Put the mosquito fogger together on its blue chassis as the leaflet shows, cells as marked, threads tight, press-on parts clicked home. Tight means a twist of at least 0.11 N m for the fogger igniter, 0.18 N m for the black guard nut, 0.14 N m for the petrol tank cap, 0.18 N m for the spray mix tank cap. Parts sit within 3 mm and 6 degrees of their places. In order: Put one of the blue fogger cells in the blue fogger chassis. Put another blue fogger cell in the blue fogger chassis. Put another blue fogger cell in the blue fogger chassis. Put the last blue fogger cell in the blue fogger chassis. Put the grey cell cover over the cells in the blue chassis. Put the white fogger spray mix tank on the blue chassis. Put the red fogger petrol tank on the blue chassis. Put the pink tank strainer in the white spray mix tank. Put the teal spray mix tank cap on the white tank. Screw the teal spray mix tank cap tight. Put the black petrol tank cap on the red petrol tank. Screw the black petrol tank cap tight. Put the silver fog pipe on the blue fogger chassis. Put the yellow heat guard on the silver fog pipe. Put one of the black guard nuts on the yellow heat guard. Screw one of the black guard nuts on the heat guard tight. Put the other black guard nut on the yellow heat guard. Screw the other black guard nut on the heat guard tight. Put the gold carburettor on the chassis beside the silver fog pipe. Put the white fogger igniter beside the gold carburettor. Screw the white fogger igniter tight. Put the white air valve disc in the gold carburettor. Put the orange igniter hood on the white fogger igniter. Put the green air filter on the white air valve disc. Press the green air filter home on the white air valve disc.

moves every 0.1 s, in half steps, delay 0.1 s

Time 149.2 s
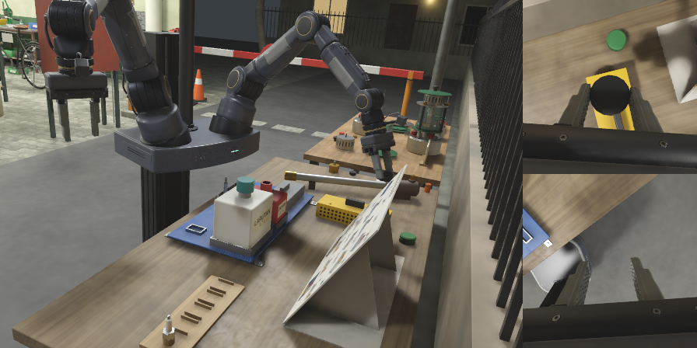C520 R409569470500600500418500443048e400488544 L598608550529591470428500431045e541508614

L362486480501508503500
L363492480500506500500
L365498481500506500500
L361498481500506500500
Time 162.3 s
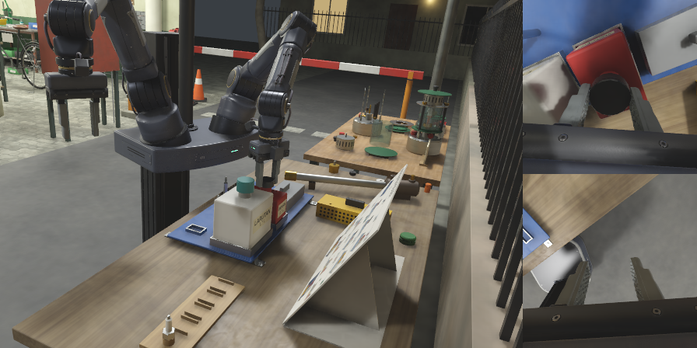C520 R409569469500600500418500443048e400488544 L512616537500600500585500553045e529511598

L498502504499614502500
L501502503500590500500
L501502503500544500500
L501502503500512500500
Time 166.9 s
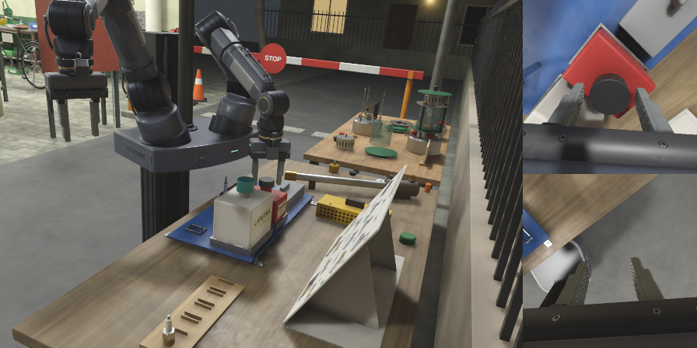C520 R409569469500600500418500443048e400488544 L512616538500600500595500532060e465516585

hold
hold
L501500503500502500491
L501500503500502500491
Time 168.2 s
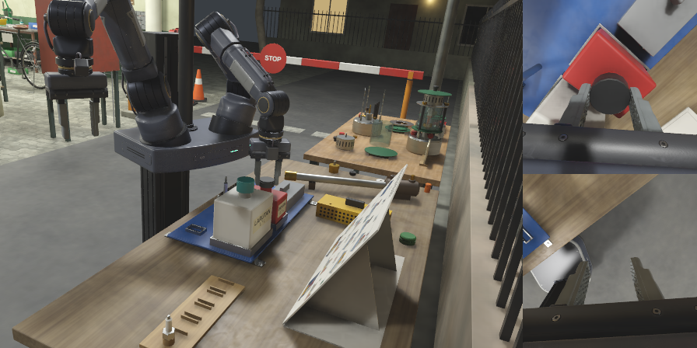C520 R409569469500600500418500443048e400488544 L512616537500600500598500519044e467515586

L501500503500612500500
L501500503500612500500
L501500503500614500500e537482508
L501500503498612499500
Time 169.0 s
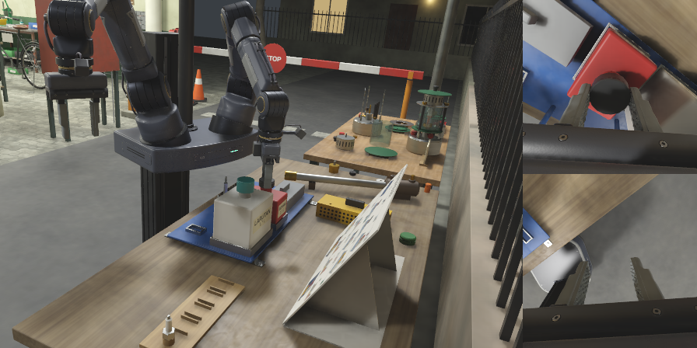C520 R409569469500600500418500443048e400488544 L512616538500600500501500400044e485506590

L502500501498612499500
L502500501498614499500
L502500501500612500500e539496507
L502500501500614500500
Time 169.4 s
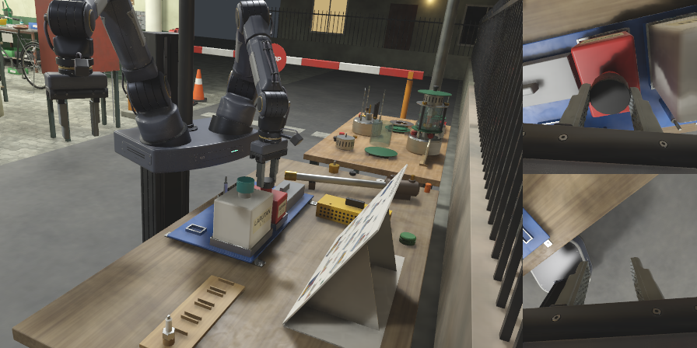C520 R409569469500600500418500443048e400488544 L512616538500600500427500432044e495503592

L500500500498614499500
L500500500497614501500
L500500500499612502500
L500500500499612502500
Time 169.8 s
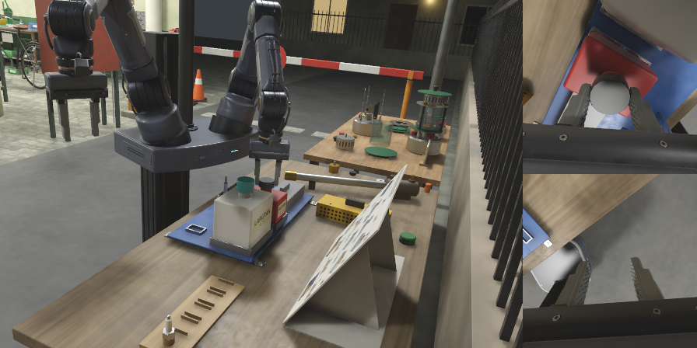C520 R409569469500600500418500443048e400488544 L512616538500600500400500509044e504503594

L499500502497612501500
L499500502497612501500
L499500502499612502500e537512506
L499500502500612500500
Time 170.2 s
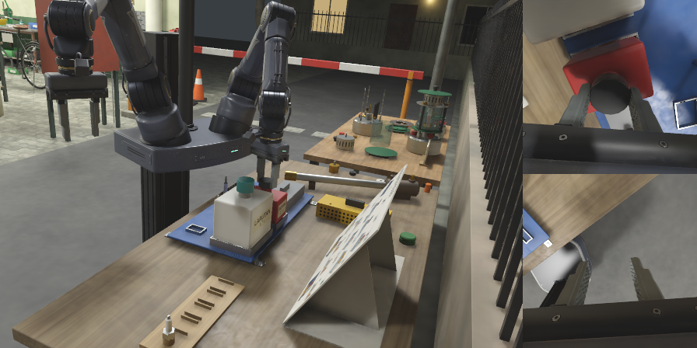C520 R410569469500600500418500443048e400488544 L513616538500600500440500580044e514505596

L497500501500612500500
L498500504499612502500
L498500504499612502500
L498500504499612502500
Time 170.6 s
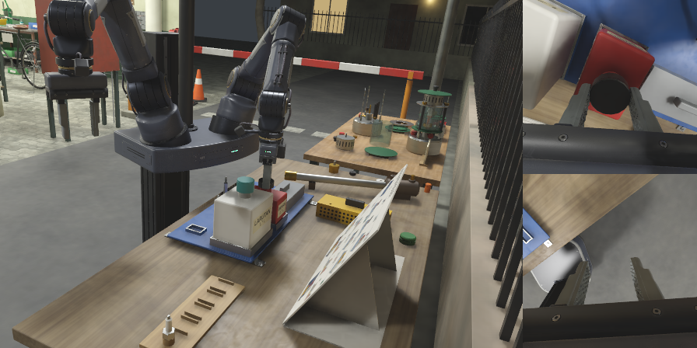C520 R409569469500600500418500443048e400488544 L512616537500600501508499600044e522507597

L499500502500612500500
L499500502500612500500
L501500503499612502500
L501500503499610502500
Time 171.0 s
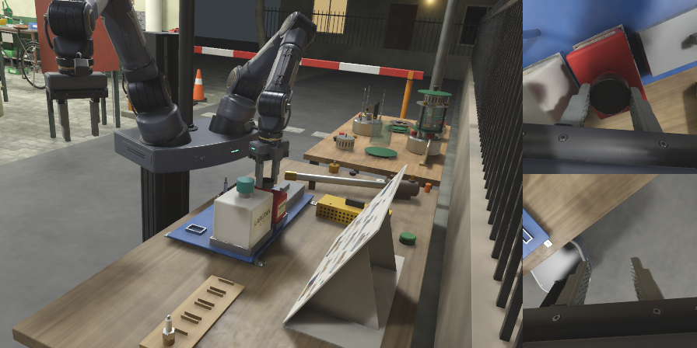C520 R409569469500600500418500443048e400488544 L512616537500600501585500553044e530512598

L501500503498606499500
L499500502498590499500e531526505
L501500503500548500500
L501500503500516500500
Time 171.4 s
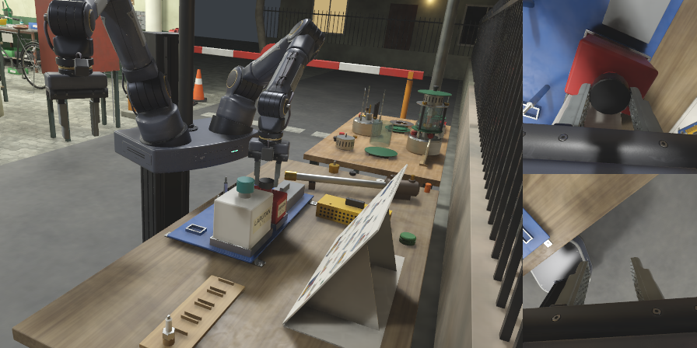C520 R409569469500600500418500443048e400488544 L512617538500600500598500481044e537517600

hold
hold
L501498503500500500516
hold
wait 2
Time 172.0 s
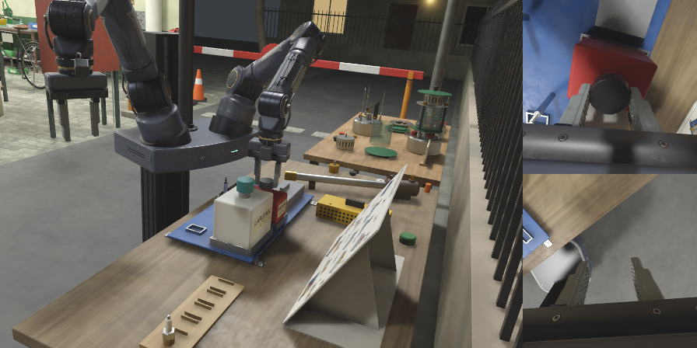C520 R409569469500600500418500443048e400488544 L512617538500600500596500474044e538518600

hold
hold
L499500502498482499500
L499500502500438500500
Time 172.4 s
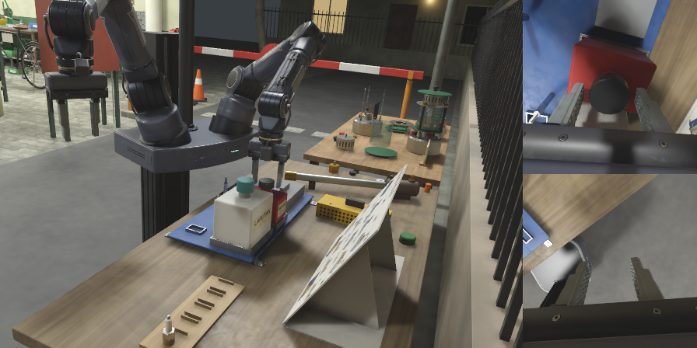C520 R409569469500600500418500443048e400488544 L512616538500600500597500474060e538517600

L498498504500402500500
L501498503500386500500
L501498503500384500500
L501498503500384500500
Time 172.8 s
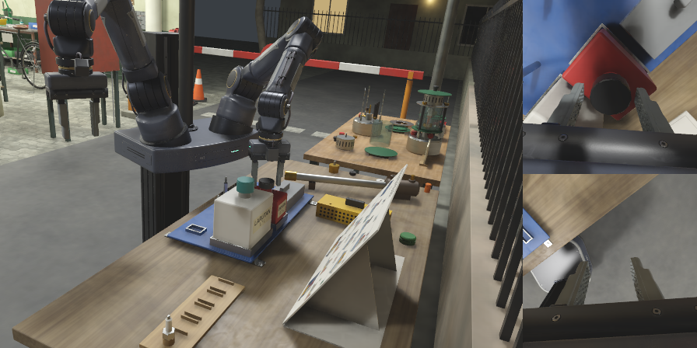C520 R409569469500600500418500443048e400488544 L512617538500600500597500524060e533514599

L499498502500384500500
L500498504500384500500
L501498503500386500500
L501498503500382500500
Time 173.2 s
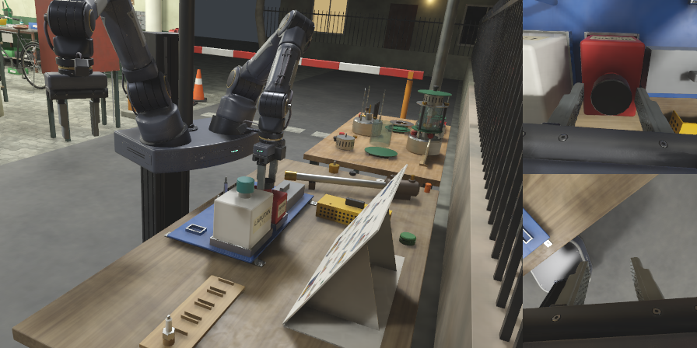C520 R409569469500600500418500443048e400488544 L512617537499600500537500593060e526510598

L499500502500386500500
L498500504500384500500
L500498504501384498500
L501498503500384500500
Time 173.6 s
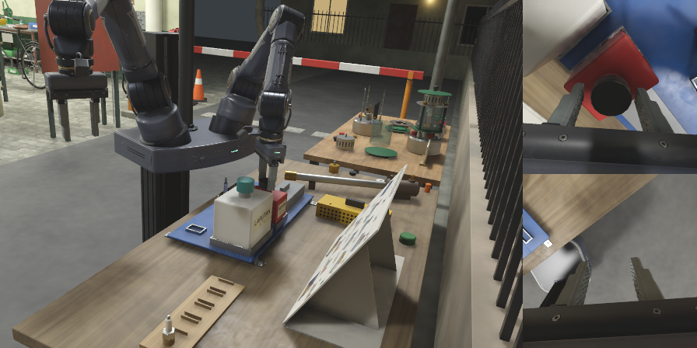C520 R409569469500600500418500443048e400488544 L512617537500600500454500589060e518506596

L499498502500386500500
L501500503500382500500
L501498503500384500500
L501498503500384500500
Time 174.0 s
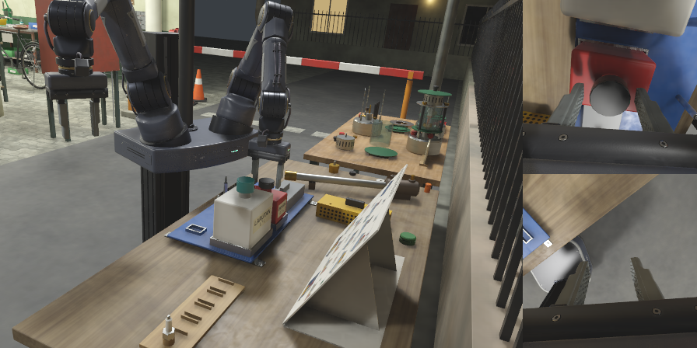C520 R409569469500600500418500443048e400488544 L512617537500600500403500524060e509504595

L499498502500384500500
L499500502500384500500e448500487
L500500504500386500500
L500498504500384500500
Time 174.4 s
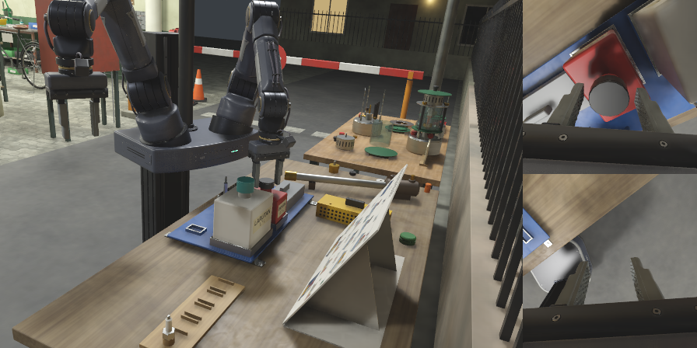C520 R409569469500600500418500443048e400488544 L512617537500600500418500443060e500503592

L501498503500384500500
L501498503500384500500
L501498503500386500500
L498500504500388500500
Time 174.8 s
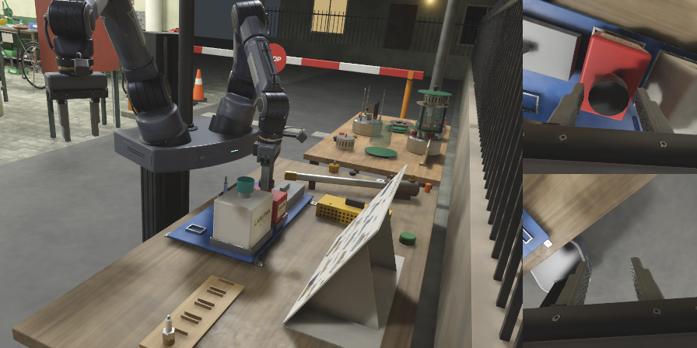C520 R409569469500600500418500443048e400488544 L512617537500600500491500400060e490504590

L499500502498402499491
L501498503500448500500
L501498503500484500500
hold
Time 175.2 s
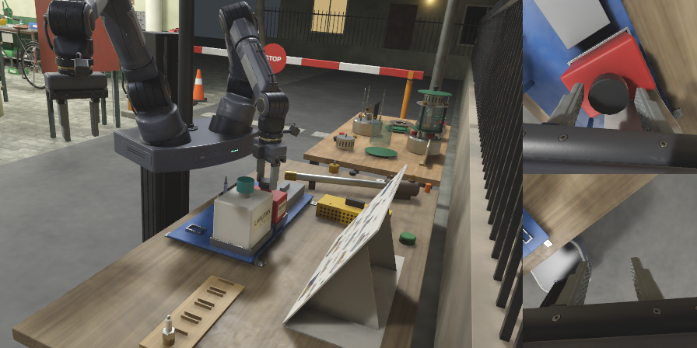C520 R409569469500600500418500443048e400488544 L512617537500600500551500414060e482507589

hold
L498498504500500500491
hold
L501498503500500500491
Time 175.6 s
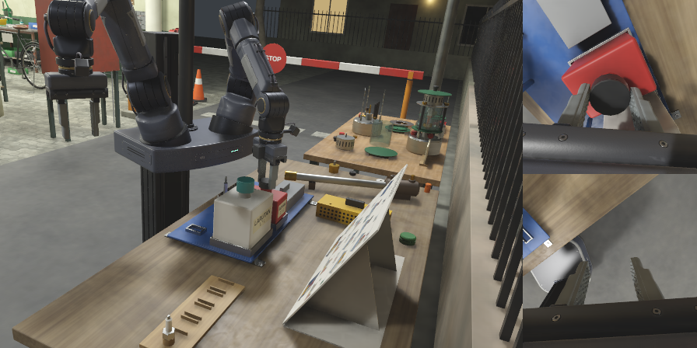C520 R409569469500600500418500443048e400488544 L512617538500600500553500415046e482507589

hold
hold
L501498503500518500500
L501498503500562500500
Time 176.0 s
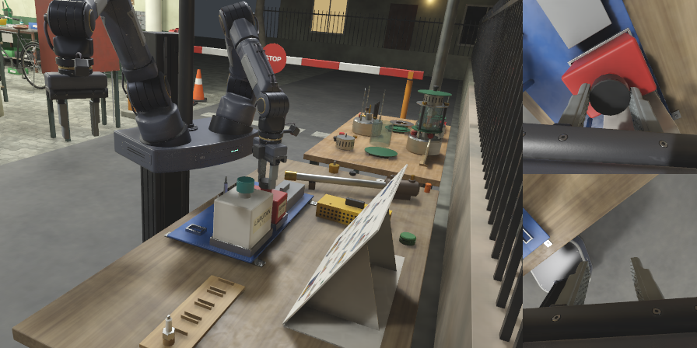C520 R409569469500600500418500443048e400488544 L512617538500600500552500415045e482507589

L501498503500600500500e535492507
L501500503500614500500
L501500503500618500500
L501500503500616500500
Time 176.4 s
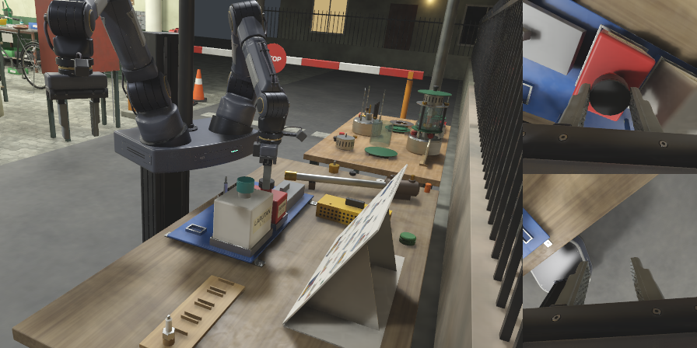C520 R409569470500600500418500443048e400488544 L512617538500600500484500401045e489505590

L501498503500616500500
L501498503500618500500
L501498503500618500500
L499498502500620500500
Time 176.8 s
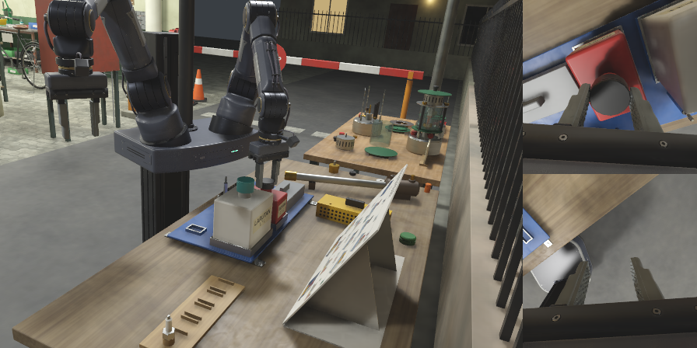C520 R409569469500600500418500443048e400488544 L512617538500600500421500438045e499503592

L499498502500616500500
L501498503500618500500
L501498503500616500500
L501498503500616500500e537508506
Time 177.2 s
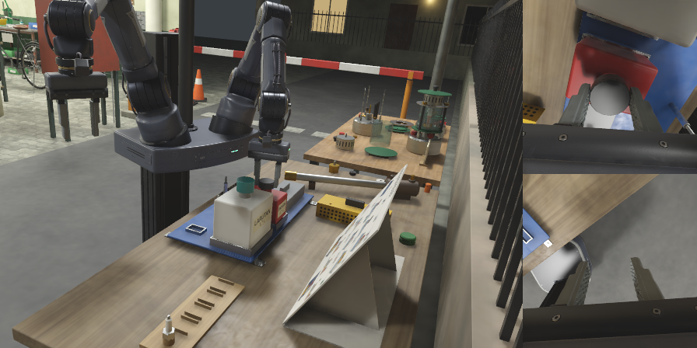C520 R409569469500600500418500443048e400488544 L512617538500600500402500521045e509504594

L499500502498618499500
L499500502497616501500
L501498503500616500500
L499498502500618500500
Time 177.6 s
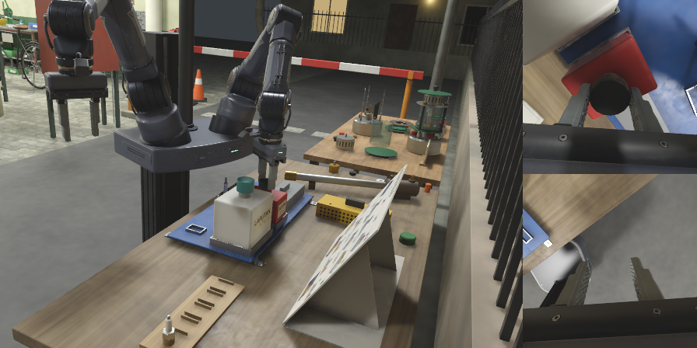C520 R409569469500600500418500443048e400488544 L512617538500600500451500587045e518506596

L499498502500620500500
L499498502497618501500
L499498502497616501500
L499498502499616502500
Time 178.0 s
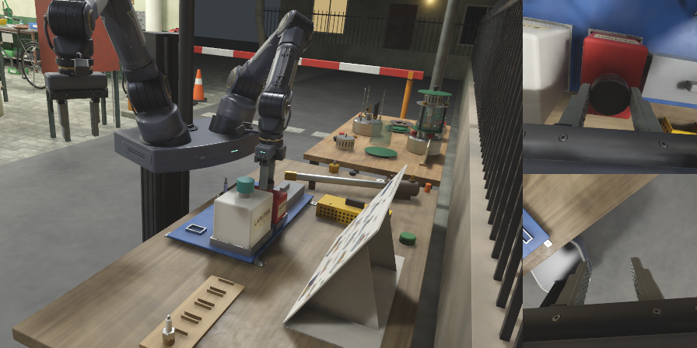C520 R409569469500600500418500443048e400488544 L512617538500600500544500590045e527510598

L499498502500616500500
L499498502497616501500
L499500502497600501500
L498500504499562502500
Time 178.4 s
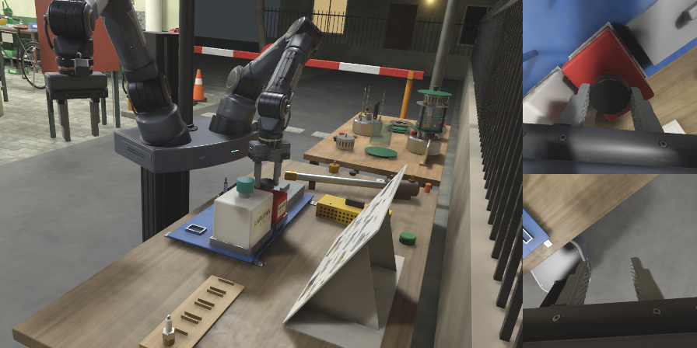C520 R409569469500600500418500443048e400488544 L513617537500600500595500530046e534515599

hold
L499498502500508500500
hold
L499498502500506500515
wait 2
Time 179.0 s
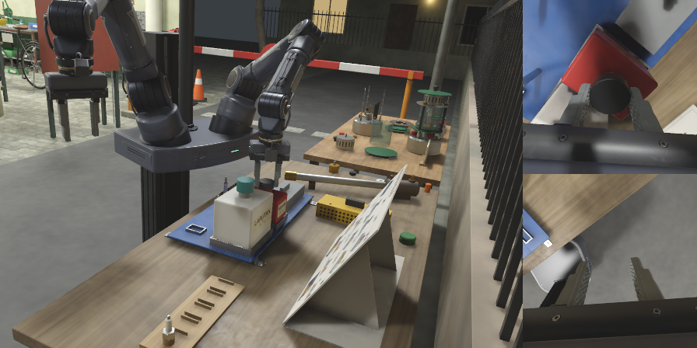C520 R409569469500600500418500443048e400488544 L512617537500600500599500514045e536516599

hold
L500500504500504500500
hold
hold
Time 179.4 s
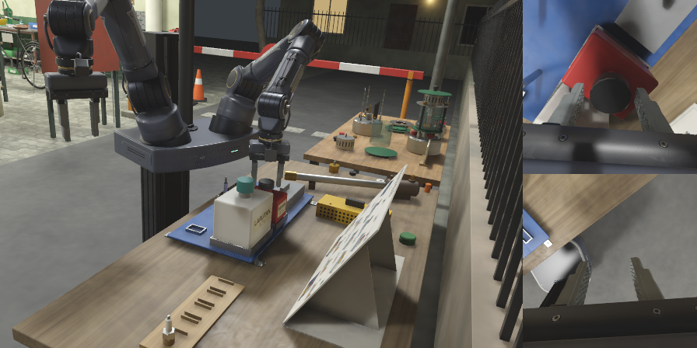C520 R409569469500600500418500443048e400488544 L512617537500600500599500512060e536516599

L501498503
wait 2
L505468507500496500492
L516442517500490500500
L547438545500476500500
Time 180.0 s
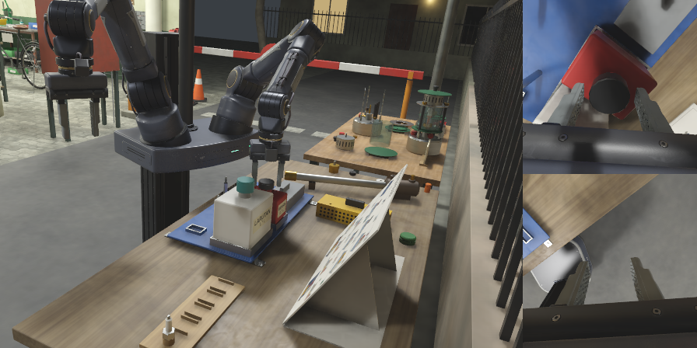C520 R409569469500600500418500443048e400488544 L513615538500600500599500513060e536515600

L577458572500464500500
L597474587500460500500
L601484591500458500500
L601490591500458500500
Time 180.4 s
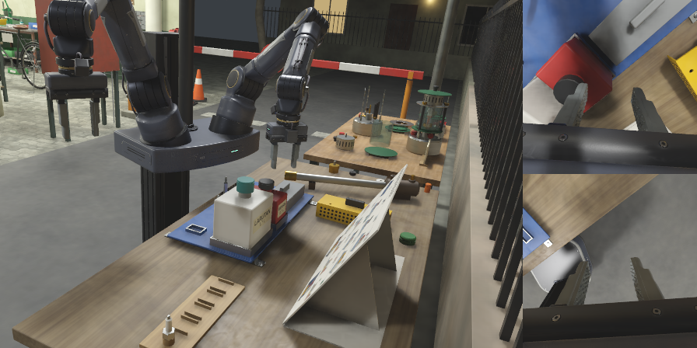C520 R410569470500600500418500443048e400488544 L527605550500600500594500535052e541506616

L598492592500458500500
L599492590500458500500
L601492591500458500500e501482568
L598494592502460501500
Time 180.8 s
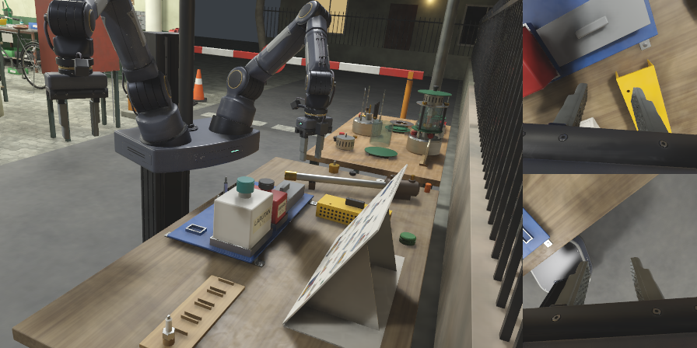C520 R409569470500600500418500443048e400488544 L549604569500600499578500562052e544501634

L599494590500460500500
L601492591500458500500
L601492591501458498500
L601492591501458498500
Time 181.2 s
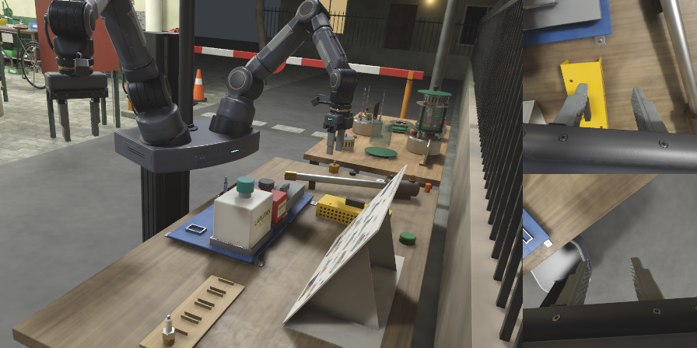C520 R410569470500600500418500443048e400488544 L570602588499600499556501583052e544499647

L599492590500458500500
L597494591500458500500
L592494587500460500500
L575494569501470498500
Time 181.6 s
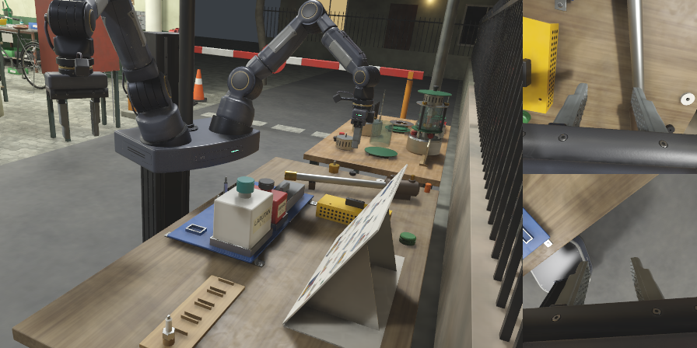C520 R410569470500600500418500443048e400488544 L589601605499600499532501595052e546500655

L555494551501478498500
L528498528500488500500
hold
hold
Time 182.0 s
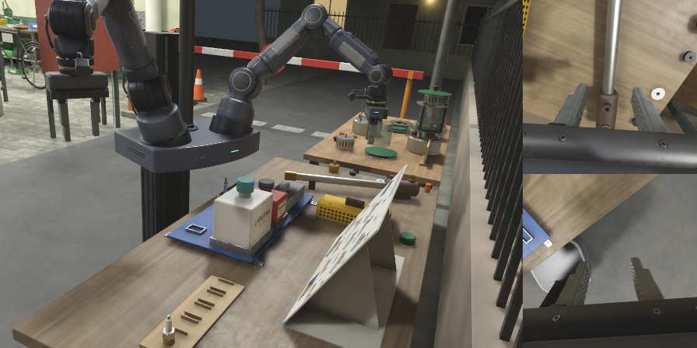C520 R410569470500600500418500443048e400488544 L603600618500600500511501599052e548503658

L498498499
L498502499
L499530497
L497564496
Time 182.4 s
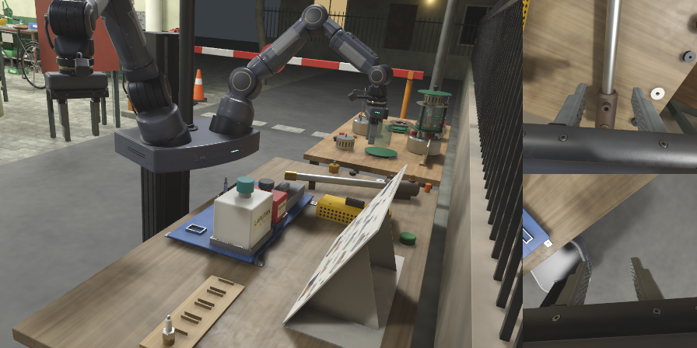C520 R410569470500600500418500443048e400488544 L604600618500600499511501599052e548503658

L496584495503500499500
L497592494
L497594496
L497596501
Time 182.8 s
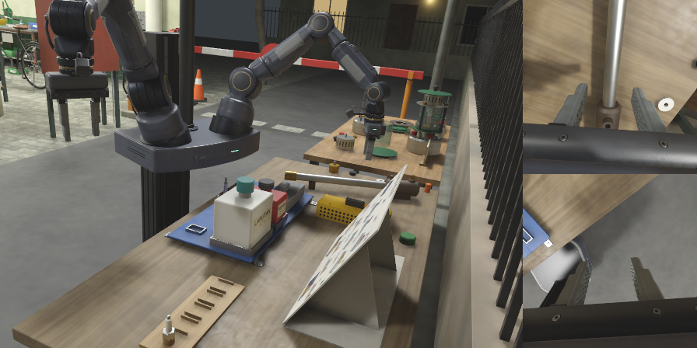C520 R410569470500600500418500443048e400488544 L603617617500600501511499599052e555510654

L497590501
L499582502
L499564502
L499542502498500499491
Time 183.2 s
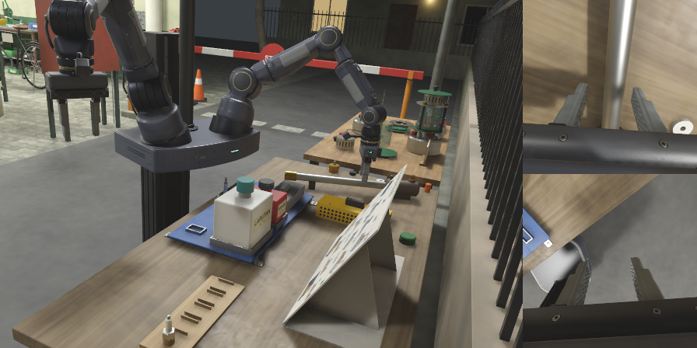C520 R410569470500600500418500443048e400488544 L603637616500600501511499599052e562521650

L499518502
hold
hold
L500498500500500500491
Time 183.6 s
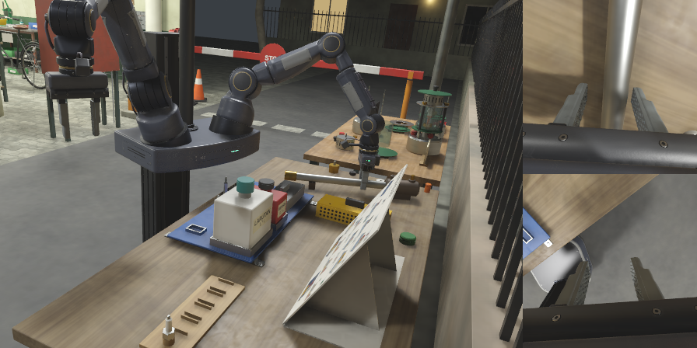C520 R410569470500600500418500443048e400488544 L603642617500600500511500599048e564524650

L500498500500500500491
L498498499500500500491
L497498496500502500491
L497498496500502500491
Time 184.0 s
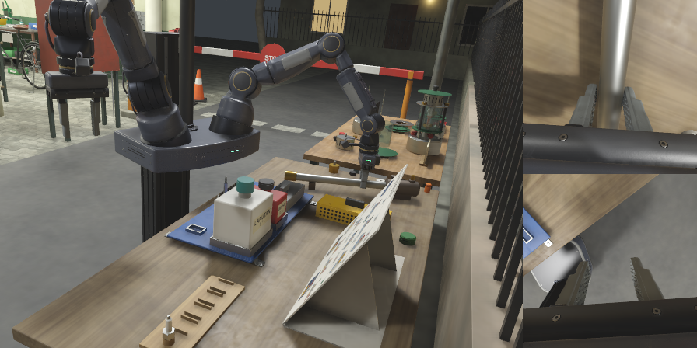C520 R410569470500600500418500443048e400488544 L603642617500600501511499599030e564524650

hold
hold
L498498499498500499491
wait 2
L496464498500494500500
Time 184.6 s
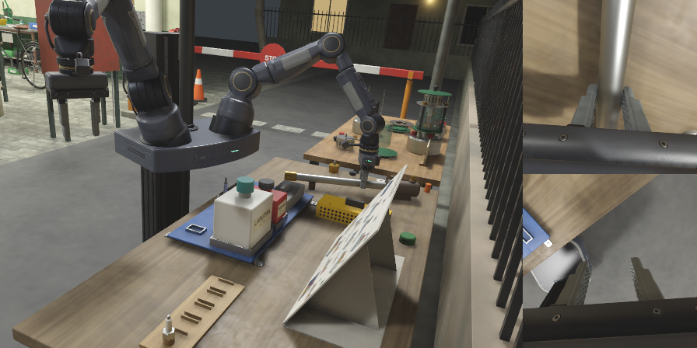C520 R410569470500600500418500443048e400488544 L603642617500600500511500599028e564524650

L491428495500488500500
L481390488499480497500
L461370480499474497500
L436374467499470497500
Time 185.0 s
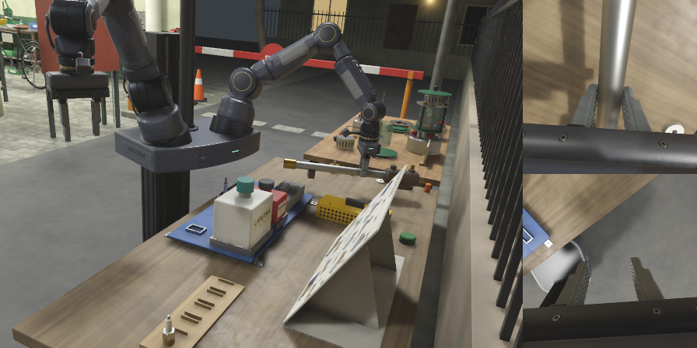C520 R410569470500600500418500443048e400488545 L601631616499600501503499600028e560516651

L417396456499470497500
L397418446501470498500
L391436445501472498500
L384452441500472500500
